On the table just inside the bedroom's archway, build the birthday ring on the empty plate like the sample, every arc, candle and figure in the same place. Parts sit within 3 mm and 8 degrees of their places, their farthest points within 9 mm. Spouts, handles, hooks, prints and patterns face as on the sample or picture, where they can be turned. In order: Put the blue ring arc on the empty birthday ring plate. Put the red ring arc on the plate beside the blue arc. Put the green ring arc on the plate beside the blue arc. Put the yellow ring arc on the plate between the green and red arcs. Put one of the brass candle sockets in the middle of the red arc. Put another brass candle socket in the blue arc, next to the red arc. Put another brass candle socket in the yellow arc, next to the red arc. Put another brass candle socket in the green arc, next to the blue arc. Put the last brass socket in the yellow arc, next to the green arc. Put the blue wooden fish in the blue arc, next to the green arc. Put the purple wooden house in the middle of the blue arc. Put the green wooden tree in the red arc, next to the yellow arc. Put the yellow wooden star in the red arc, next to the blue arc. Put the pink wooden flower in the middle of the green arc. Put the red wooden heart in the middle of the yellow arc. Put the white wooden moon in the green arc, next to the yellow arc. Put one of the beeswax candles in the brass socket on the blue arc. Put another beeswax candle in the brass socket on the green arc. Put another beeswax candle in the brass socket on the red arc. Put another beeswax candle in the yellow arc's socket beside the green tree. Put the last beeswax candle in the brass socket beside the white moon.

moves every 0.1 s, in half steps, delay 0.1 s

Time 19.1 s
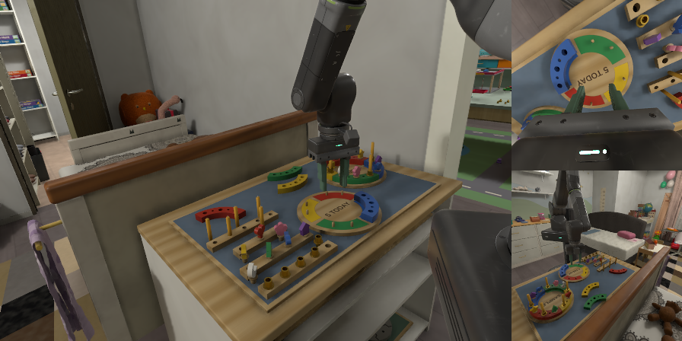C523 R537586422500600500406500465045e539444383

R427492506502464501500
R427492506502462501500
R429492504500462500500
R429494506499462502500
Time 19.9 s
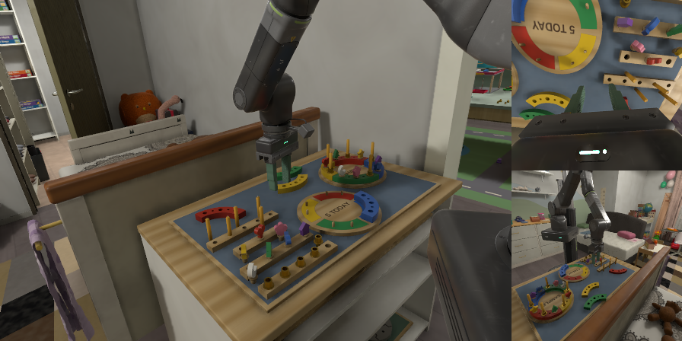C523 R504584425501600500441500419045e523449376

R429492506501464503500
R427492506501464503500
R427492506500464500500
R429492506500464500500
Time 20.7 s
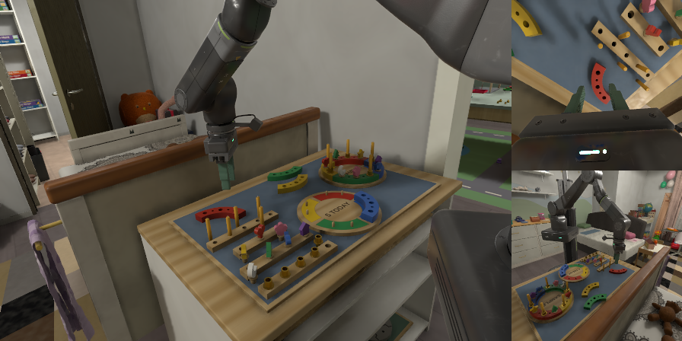C523 R472583429501600500491500400045e509462373

R478548502502486501500
R492546499
R501532498
R503516499
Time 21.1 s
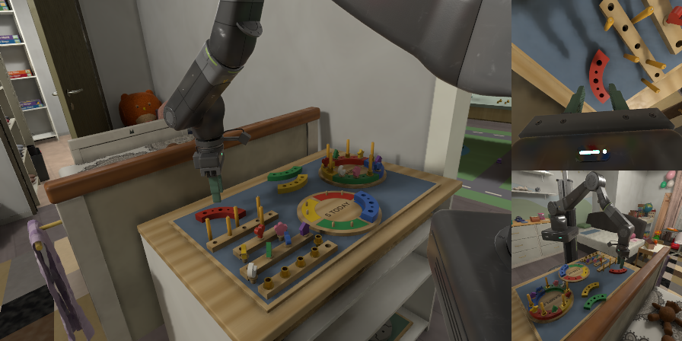C523 R468593429501600500500500400045e506470375

R502506501
R500504500
R501504498
hold
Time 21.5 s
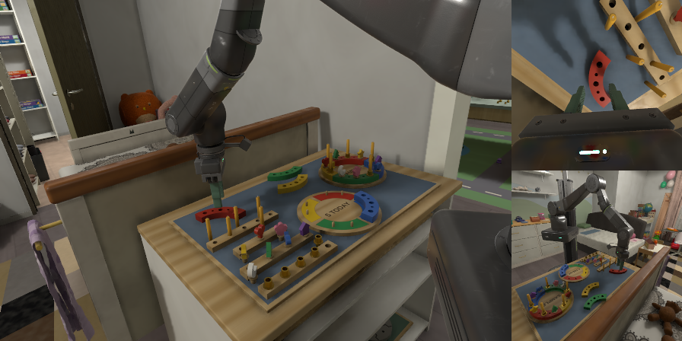C523 R468595429500600500500500400045e505471375

hold
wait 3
R502496501
hold
R503498499
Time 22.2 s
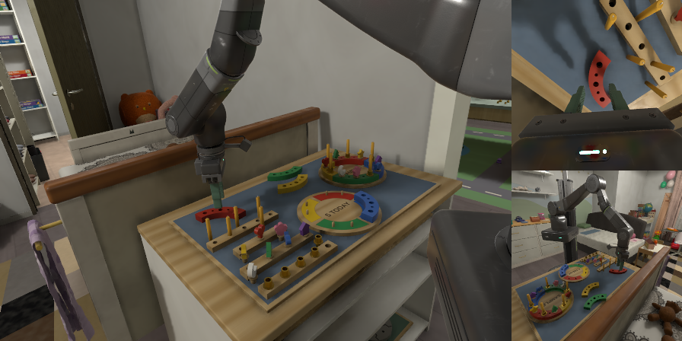C523 R468595429500600500500500400045e505471375

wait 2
R502510501500498500500
R501522503
R502530501
R501528498
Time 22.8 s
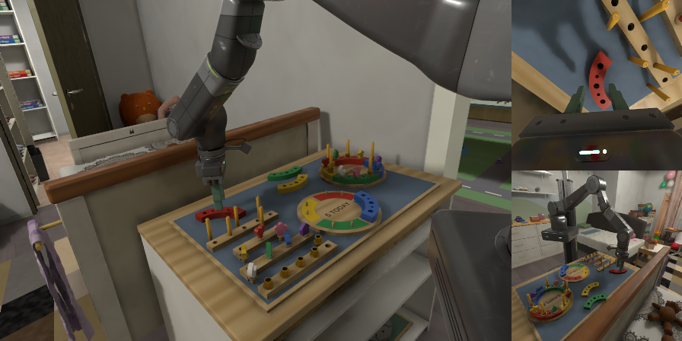C523 R468599430500600500501500400045e505474376

R501522498
R501516498
R502508501
hold
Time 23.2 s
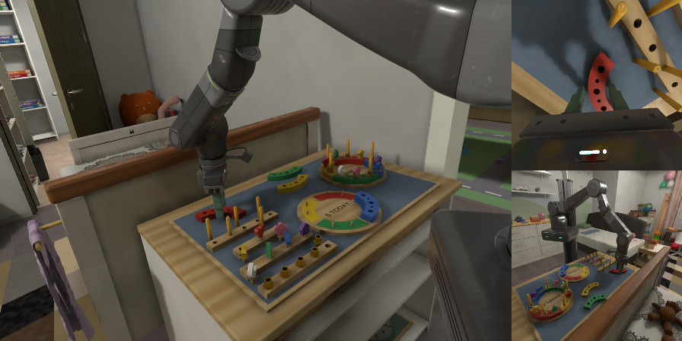C523 R468603430500600500501500400045e504477377

R501498498
R501498498500500500460
R501498498500500500460
R501498498500500500460
hold
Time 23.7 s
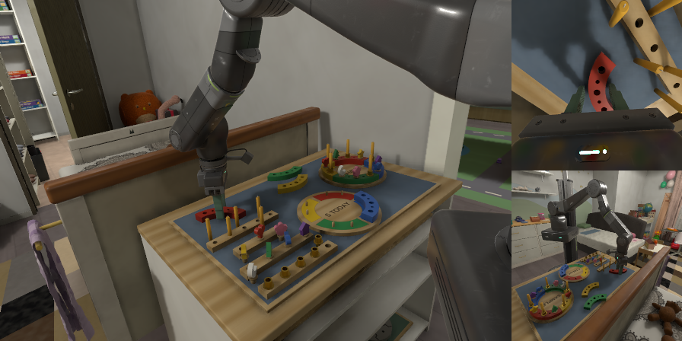C523 R468604430500600500501500400036e504477377

R501498498500500500464
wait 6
R502478501
R502456501
R501436498
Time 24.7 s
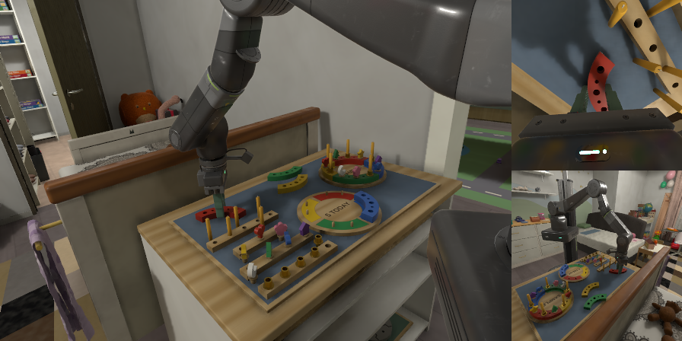C523 R468601430500600500501500400031e505474376

R503426497
R511414500
R525416503
R555444507
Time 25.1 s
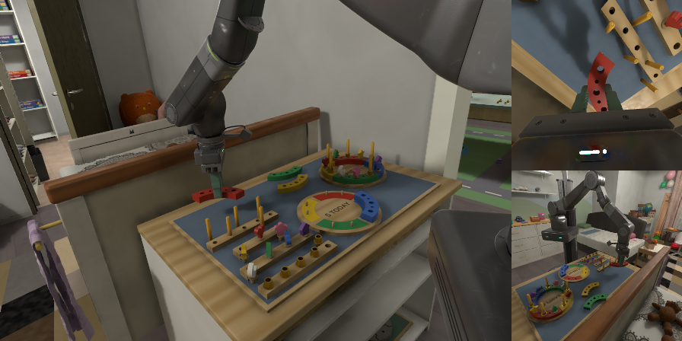C523 R469586430500600500501500400031e508465374

R586478510500502500500
R602502514500504500500
R602510514500504500500
R602512514500504500500
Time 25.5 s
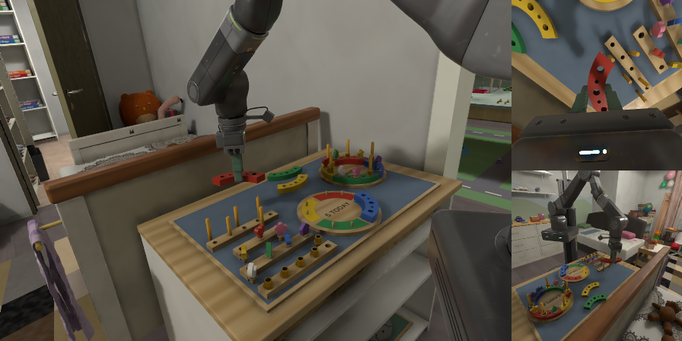C523 R485580432500600500500500400031e517455376

R602510514500504500500
R600512514500506500500
R600512514500506500500
R602512514501506498500
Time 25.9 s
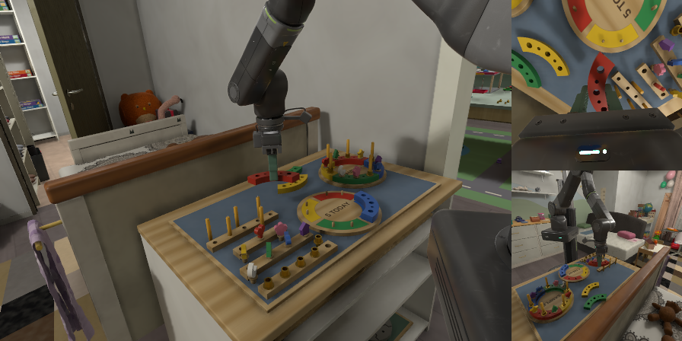C523 R510583436499600500495500400031e531451383

R602512514
R601512512500504500500
R596514512500506500500
R584520510
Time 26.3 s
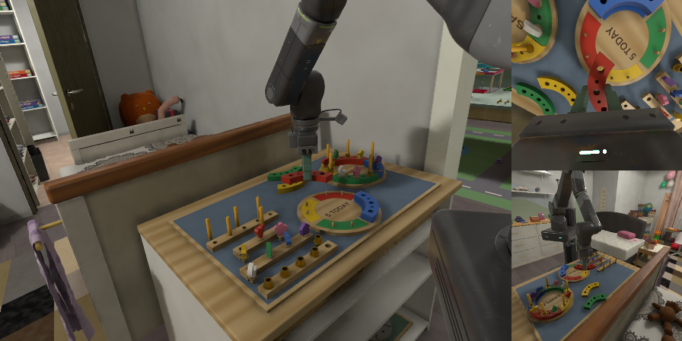C523 R530586439500600500492500400031e539450388

R570528508501502498500
R547532506
R525530501500502500500
R511520500
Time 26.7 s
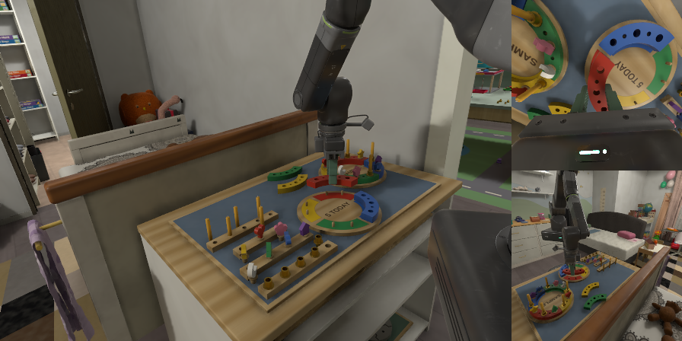C523 R545592441500600500490500401031e547454394

R503510499
R501504498
R501504498
hold
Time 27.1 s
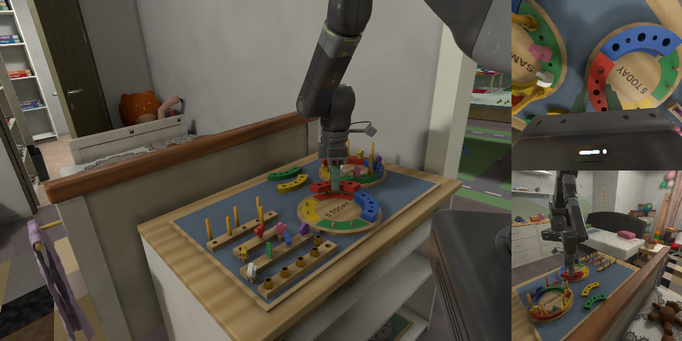C523 R546596441500600500489500401031e547456396

hold
hold
R501498498
R502502501500502500500
R502506501500504500500
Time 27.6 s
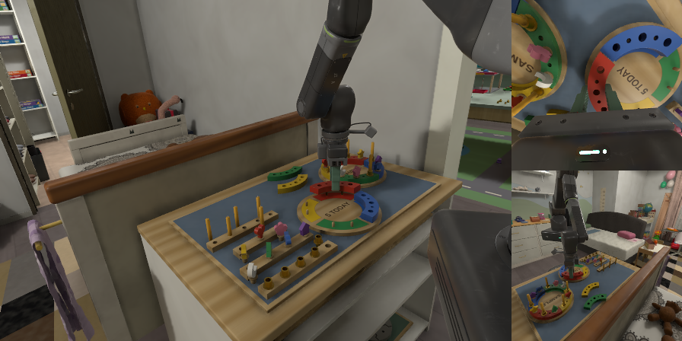C523 R547597442500600500489500401031e547457396

R502508501
R501506498
R501506498502500501500
R501508498
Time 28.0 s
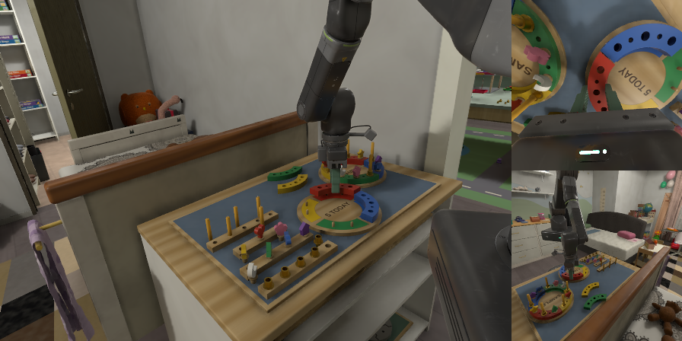C523 R547598442500600500488500401031e547458397

R501510498
R501512498
R501514498
R501516498
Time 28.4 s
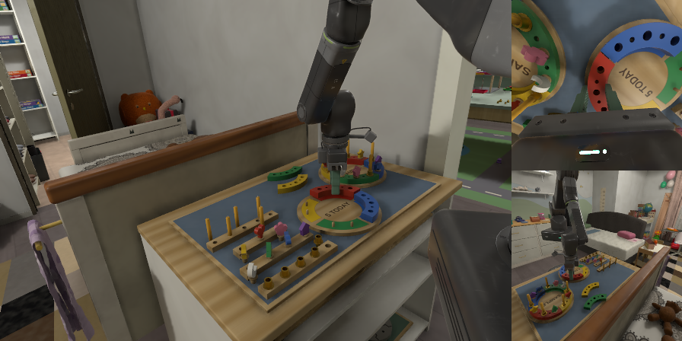C523 R547600442500600500488500401031e547460398

R501518498
R501516498
hold
hold
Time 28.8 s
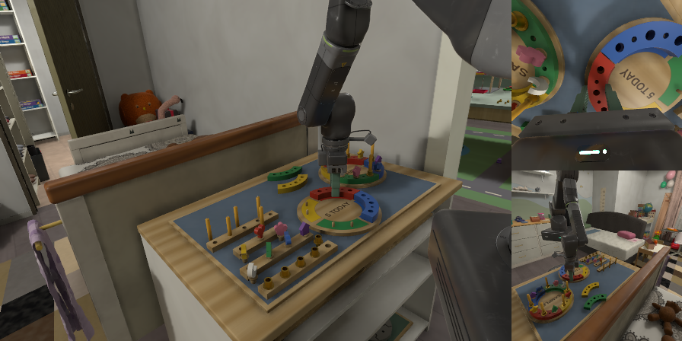C523 R547601442500600500488500401031e546461398

R501504498
R501498498500500500514
hold
hold
hold
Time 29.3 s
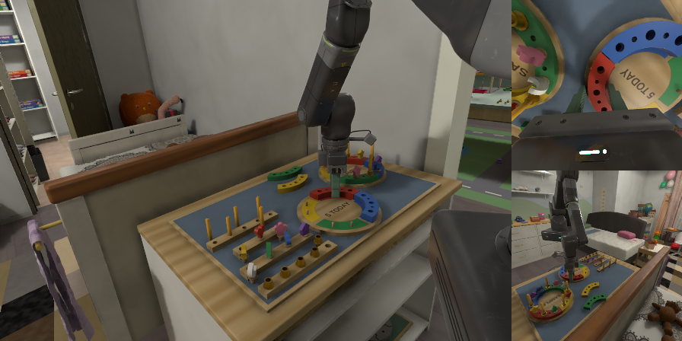C523 R547601442500600500488500401045e546461398

R501492498
R501476498
R497460503
R480460522500496500500
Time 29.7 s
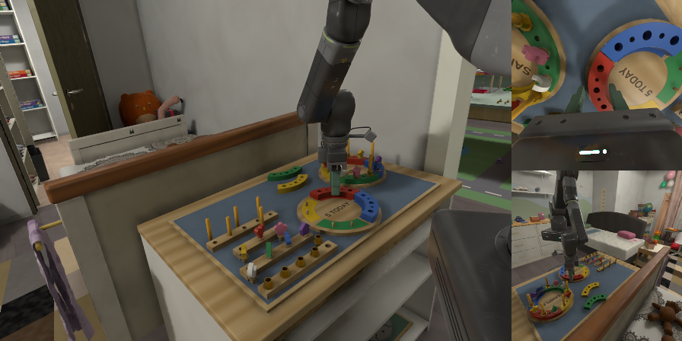C523 R546597442500600500488500401045e547457396

R463468544500490500500
R452482561500484500500
R445492569500478500500
R442498572500476500500
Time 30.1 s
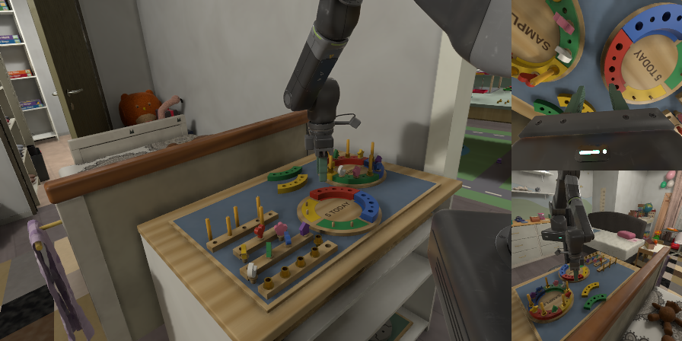C523 R536592455500600500499500400045e543461397

R442500572500474500500
R442500572502472501500
R443500568502474501500
R450500562502476501500
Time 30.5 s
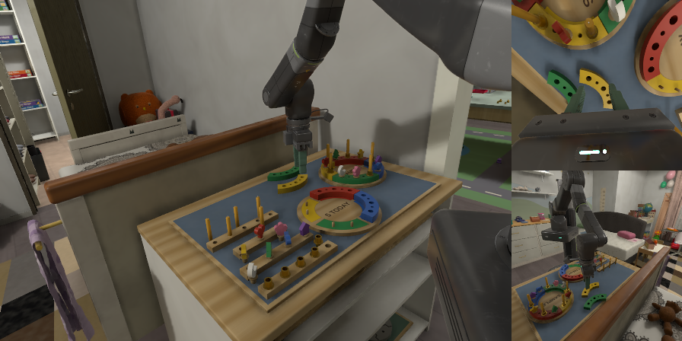C523 R523593471500600500519500402045e538474401

R458502552502480501500
R467502541502486501500
R476502529500490500500
R487504516
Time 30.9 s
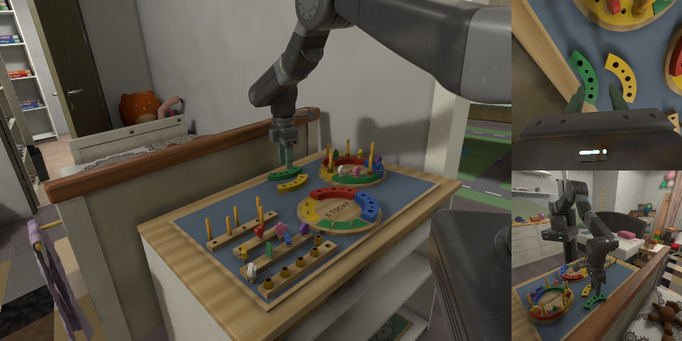C523 R515593481501600500531499405045e535486404

R497506503
R501504498501500503500
R501504498
R503502499
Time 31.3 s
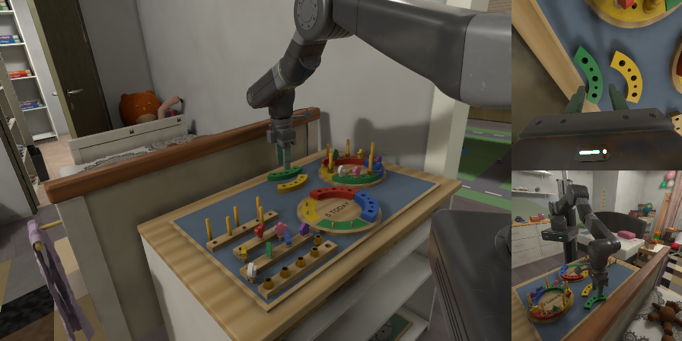C523 R515595481500600500532500405045e535488404

hold
hold
hold
R500510500
R502522501
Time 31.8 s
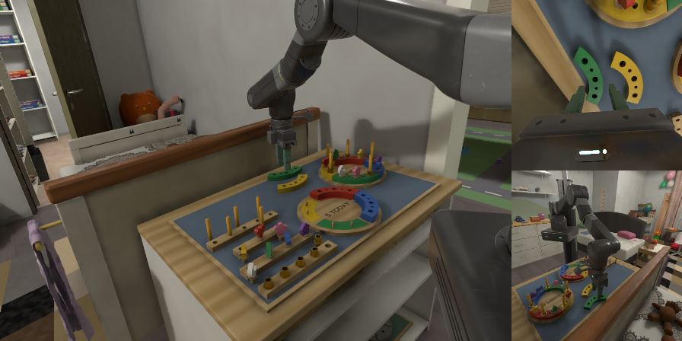C523 R515596482500600500532500405045e535489405

R503528499
R501526498
R501524498
R500516500
